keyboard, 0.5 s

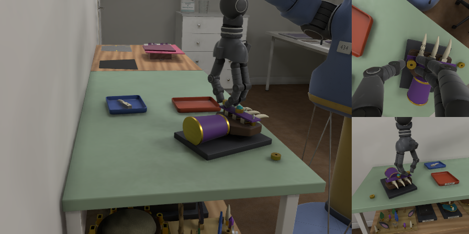R 158 301 998, 0 100 0, 62 0 -79, 24, tips 0 -24 177, 15 23 178, -15 22 178. Camera 1225, 1 34 94, 100 -3 0

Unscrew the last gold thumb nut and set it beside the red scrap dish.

> d2 f1 e51 j1 x1
